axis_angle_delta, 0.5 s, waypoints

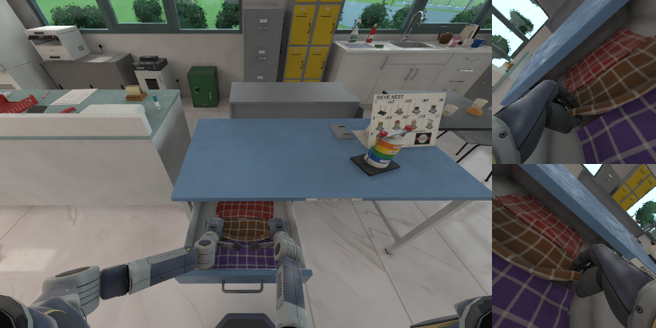R 475 -114 704, 19 0 -98, 98 0 19, 16, tips 15 31 124, 21 62 125, 4 62 125, -13 63 122, -27 65 109. L 475 116 705, 19 0 -98, -98 0 -19, 15, tips 15 -32 124, 21 -62 125, 4 -62 125, -13 -62 121, -28 -64 110. Base. Head 0 44. Camera 115 1 1479, 72 0 -70, 0 -100 0

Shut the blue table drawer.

right position: -0.9 -0.1 0.2; rotation: -0.03 1.00 0.01 3.1; gripper: 2.9; thumb: 0.0 -0.7 0.0; index: 0.0 0.7 0.0; middle: 0.0 0.7 0.0; ring: 0.0 0.6 0.0; little: 0.0 0.6 0.0
left position: -0.9 0.0 0.2; rotation: -0.03 1.00 0.00 3.1; gripper: 2.9; thumb: 0.0 0.7 0.0; index: 0.0 -0.8 0.0; middle: 0.0 -0.8 0.0; ring: 0.0 -0.8 0.0; little: 0.0 -0.8 0.0
